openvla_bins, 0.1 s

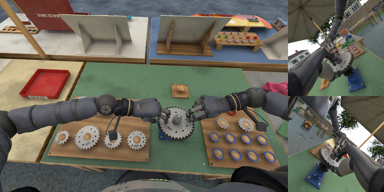R 196 91 522, -57 51 65, -82 -25 -52, 19, tips 15 29 125, 24 63 125, 6 63 124, -10 43 56, -22 42 51. L 70 97 517, 56 45 69, -83 33 46, 21, tips 15 -27 124, 24 -62 125, 6 -63 124, -10 -43 56, -22 -42 51. Base. Head -5 55. Camera 621, 0 -57 -82

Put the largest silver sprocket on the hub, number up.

132 127 128 128 128 128 48 128 128 128 128 128 128 128 128 128 128 128 128 128 128 128 124 128 127 128 128 128 54 128 128 128 128 126 128 128 128 128 128 129 130 128 128 129 128 128 128 128 128
